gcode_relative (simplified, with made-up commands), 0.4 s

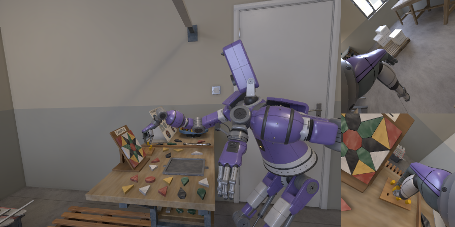R 646 -363 90, -1 0 -100, 94 -33 -1, 3, tips 15 34 124, 16 59 126, 6 45 63, -10 43 55. L 415 423 158, 0 0 -100, -64 -77 0, 96, tips 15 12 123, 21 -106 124, 4 -106 125, -13 -107 122. Base. Camera 662 984 480, -13 -98 -15, -99 14 -5

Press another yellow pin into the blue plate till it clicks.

T1 G91 G1 X0.0 Y0.0 Z0.0 A0.0 B0.0 C0.0 S0.0
M100 (base) -5.2 -12.4 0.0
